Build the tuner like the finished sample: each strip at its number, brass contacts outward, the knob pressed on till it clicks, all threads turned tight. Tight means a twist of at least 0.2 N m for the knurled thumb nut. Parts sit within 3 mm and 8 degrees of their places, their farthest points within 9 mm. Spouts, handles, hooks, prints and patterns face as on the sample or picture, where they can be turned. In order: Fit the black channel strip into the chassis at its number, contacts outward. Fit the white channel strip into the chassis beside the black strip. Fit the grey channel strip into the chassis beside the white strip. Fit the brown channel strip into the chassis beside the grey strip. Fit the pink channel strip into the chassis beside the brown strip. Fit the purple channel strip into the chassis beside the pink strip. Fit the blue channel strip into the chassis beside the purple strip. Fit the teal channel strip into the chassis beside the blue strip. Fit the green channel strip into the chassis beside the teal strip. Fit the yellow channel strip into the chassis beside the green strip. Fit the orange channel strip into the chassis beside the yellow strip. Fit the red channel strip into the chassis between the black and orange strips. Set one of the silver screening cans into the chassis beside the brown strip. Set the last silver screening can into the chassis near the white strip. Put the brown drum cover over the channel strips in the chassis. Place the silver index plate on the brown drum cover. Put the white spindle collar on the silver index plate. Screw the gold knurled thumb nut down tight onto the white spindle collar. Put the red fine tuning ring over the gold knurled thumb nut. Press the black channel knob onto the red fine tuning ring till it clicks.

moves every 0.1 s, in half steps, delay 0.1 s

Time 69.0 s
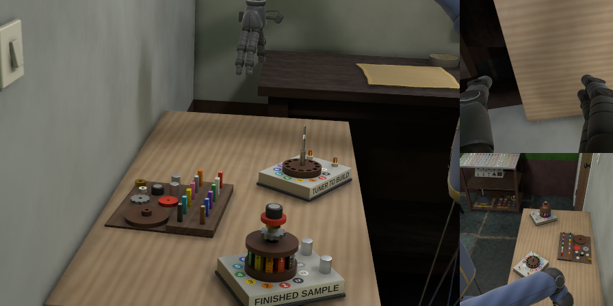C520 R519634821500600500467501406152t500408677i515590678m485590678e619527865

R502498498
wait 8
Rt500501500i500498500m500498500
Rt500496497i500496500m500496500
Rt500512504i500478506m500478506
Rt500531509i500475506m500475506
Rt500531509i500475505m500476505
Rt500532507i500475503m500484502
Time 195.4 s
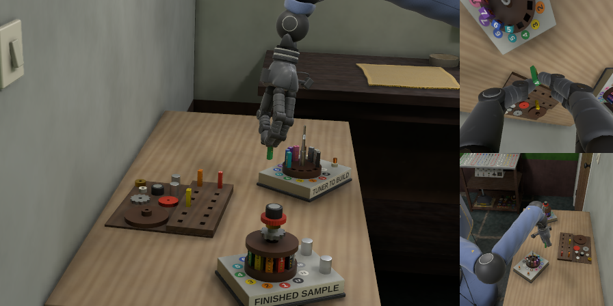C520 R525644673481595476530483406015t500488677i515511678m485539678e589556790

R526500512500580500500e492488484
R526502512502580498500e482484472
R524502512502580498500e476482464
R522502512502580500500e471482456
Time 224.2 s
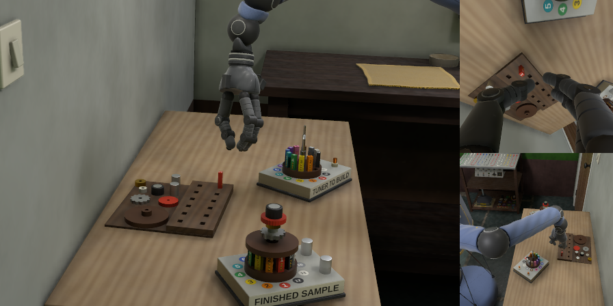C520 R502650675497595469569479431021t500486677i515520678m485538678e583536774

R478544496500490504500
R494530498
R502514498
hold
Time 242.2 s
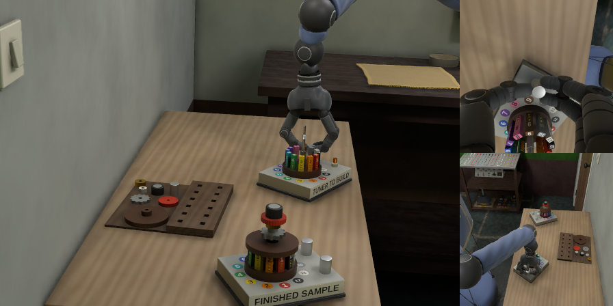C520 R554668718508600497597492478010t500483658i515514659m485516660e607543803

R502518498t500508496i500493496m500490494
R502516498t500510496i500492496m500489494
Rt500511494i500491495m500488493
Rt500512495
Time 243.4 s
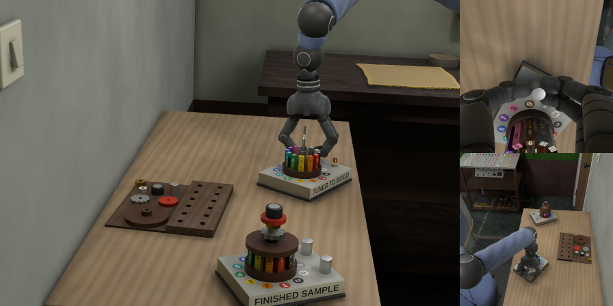C520 R554671718508600497597492478012t500481658i515514658m485516659e606544803

hold
Ri500502501
Ri500502502m500501501
R502490500i500502502
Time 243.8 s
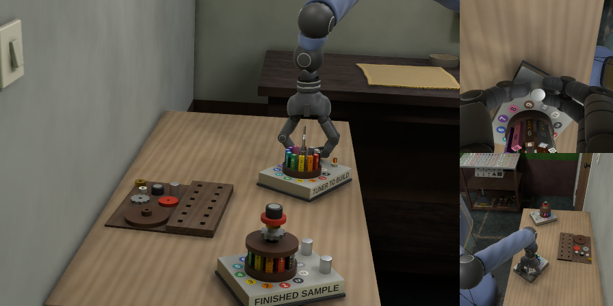C520 R554672718508600497597492478019t500478658i515518659m485520659e606544803

R502486500i500502501
R502488498
hold
hold
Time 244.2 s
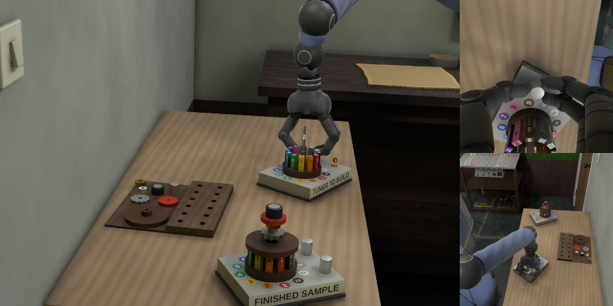C520 R555670719508600497597492478020t500478658i515520660m485520660e607544803

hold
R502486498t500499501i500502500m500502500
R502470498
R498446496
R494428492e514468498
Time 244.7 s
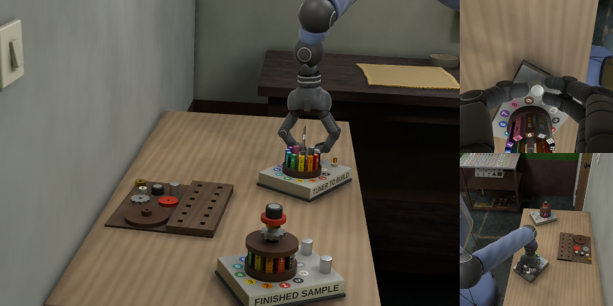C520 R554667719508600497597492478022t500477659i515522660m485521660e607542803

R478422484e502460484
R458428473e484462468
R431440457500502500500e461468448
R413454445500508500500e445474435
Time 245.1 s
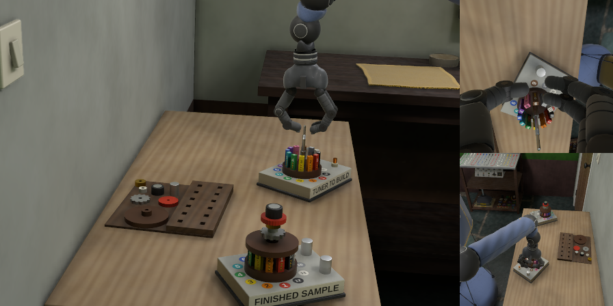C520 R549652715508600497597492478023t500477659i515522660m485522660e607534799

R403468439502524502500e437484429
R399480439502540504500e437498429
R399488439502550504500e437508429
R397494437502556504500e435516427
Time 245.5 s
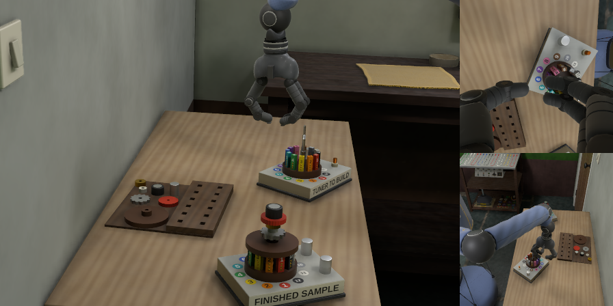C520 R528645703507600497592493462023t500477659i515522660m485522660e594529784

R397502437502558506500e435522423
R395508437504558506500e435526417
R397512437504556504500e437520407
R399518437504556504500e443508395
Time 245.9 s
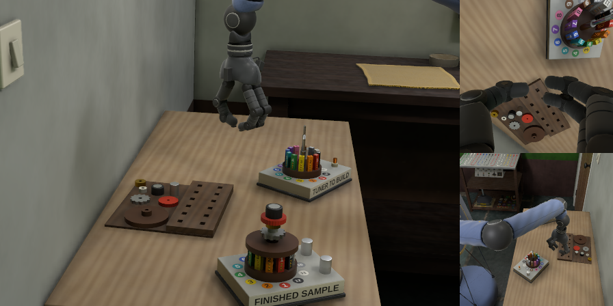C520 R504645690504600497568495427023t500477659i515522660m485522660e580532766

R399526439504558506500e445522395
R403534441504556506500e443546399
R413548449504550504500e447562407
R427560457504544504500e453568417
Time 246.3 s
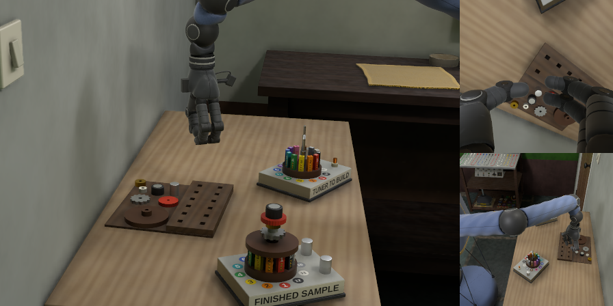C520 R482651677502600499532499405023t500477659i515522660m485522660e567537742

R454566471502530504500e465564444
R476562484502514504500
R490548494
R498530498
